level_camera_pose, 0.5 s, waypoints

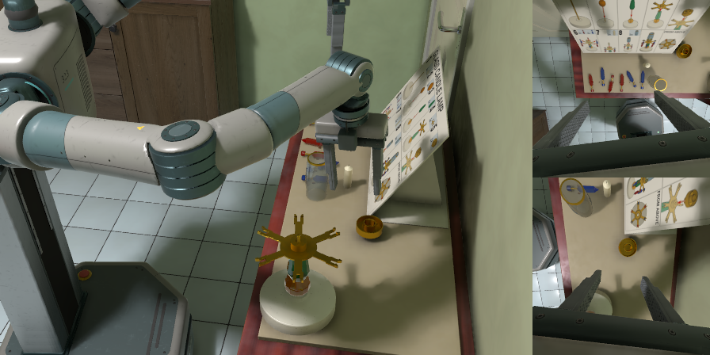R 162 790 949, 12 99 2, 94 -10 -32, 78. L 141 646 1285, 0 100 0, -2 0 -100, 128. Camera 988, -1 63 78, 100 2 0
R541698487512599502594490468078 L535661571500600500498500400128

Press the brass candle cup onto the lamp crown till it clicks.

R552727498515598514569500428078
